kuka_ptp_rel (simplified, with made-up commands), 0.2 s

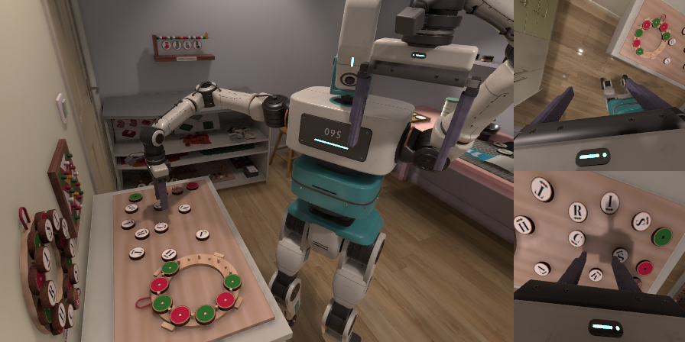R joints 70 93 -84 100 89 -76 32, 347 -531 86, 0 1 -100, -41 -91 -1, 61. L joints 160 24 -130 74 -32 108 -144, 395 195 536, 0 0 -100, 0 -100 0, 128. Torso joints 395. Base. Camera 905 262 745, -72 -49 -49, -57 82 4

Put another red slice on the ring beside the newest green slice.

R: PTP_REL {A1 -1.36, A2 4.48, A3 -0.61, A4 -3.01, A5 2.36, A6 1.63, A7 -5.59}
L: PTP_REL {A1 -0.07, A2 -0.04, A3 -0.01, A4 -0.09, A5 -0.01, A6 0.01, A7 -0.04}
